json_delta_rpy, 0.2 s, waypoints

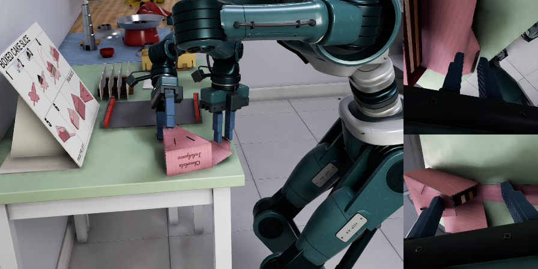R 439 24 43, -3 66 -75, 32 -71 -63, 82. L 298 71 41, 6 5 -100, -81 -58 -8, 21. Base. Camera 321 1264 555, 2 -92 -39, -100 -1 -4

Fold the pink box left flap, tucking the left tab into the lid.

{"right": {"position": {"x": -0.1, "y": 0.0, "z": -7.6}, "rotation": {"roll": 0.3, "pitch": 0.3, "yaw": 0.1}, "grip": 0.76}, "left": {"position": {"x": 8.7, "y": 6.5, "z": 1.8}, "rotation": {"roll": 3.1, "pitch": -5.0, "yaw": -0.1}}, "base": {"forward": -0.1, "left": -0.2, "turn_left": 0.0}}
